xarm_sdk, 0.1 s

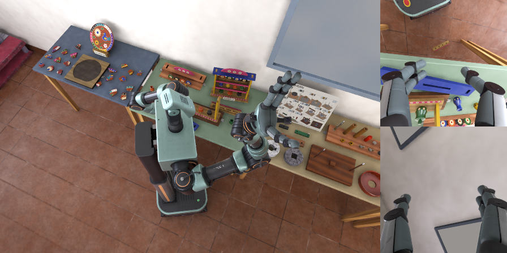R 321 -258 2088, 22 -30 93, 15 95 28, 126, tips 0 -75 146, 12 74 147, -12 74 147. L 28 365 822, -7 21 -97, -92 36 15, 68, tips 0 43 146, 12 -42 147, -12 -42 147. Base. Camera 87 -499 2553, 3 44 -90, 99 -11 -3
right.set_servo_cartesian([320.7, -257.5, 2088.3, 16.6, 14.8, -4.6])
right.set_gripper_position(850)
right.move_thumb(0.0, -74.9, 145.6)
right.move_index(11.5, 73.6, 146.7)
right.move_middle(-11.5, 73.6, 146.7)
left.set_servo_cartesian([27.6, 364.5, 822.1, 171.4, 9.6, -113.0])
left.set_gripper_position(459)
left.move_thumb(0.0, 43.3, 145.8)
left.move_index(11.5, -42.0, 146.9)
left.move_middle(-11.5, -41.9, 147.1)
base.move(0.0, 0.0, 0.0)

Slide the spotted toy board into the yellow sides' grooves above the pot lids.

right.set_servo_cartesian([320.7, -258.3, 2088.2, 16.6, 14.8, -4.6])
left.set_servo_cartesian([22.9, 371.1, 820.4, 170.0, 10.1, -113.2])
left.set_gripper_position(464)
left.move_thumb(0.0, 43.2, 145.9)
left.move_index(11.5, -41.9, 146.4)
left.move_middle(-11.5, -42.0, 147.1)
base.move(0.1, -0.1, 0.0)
